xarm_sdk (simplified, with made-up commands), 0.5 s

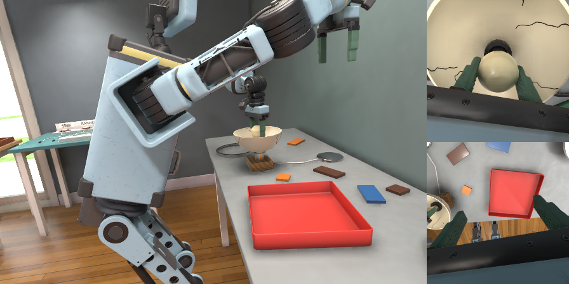R 553 -265 437, 0 0 -100, 0 -100 0, 110. L 463 108 155, 0 0 -100, -22 98 0, 55. Base. Camera 26 -936 438, 21 94 -26, 96 -25 -10
right.set_servo_cartesian([552.9, -265.4, 436.9, -180.0, 0.1, -0.1])
right.set_gripper_position(850)
left.set_servo_cartesian([463.2, 107.9, 155.4, 180.0, -0.1, -167.4])
left.set_gripper_position(426)
base.move(0.0, 0.0, 0.0)

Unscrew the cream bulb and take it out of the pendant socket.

right.set_servo_cartesian([552.3, -265.0, 437.2, -180.0, 0.1, 0.0])
left.set_servo_cartesian([460.6, 108.6, 158.8, 179.6, 0.2, -105.4])
left.set_gripper_position(389)
base.move(0.0, -0.1, 0.0)
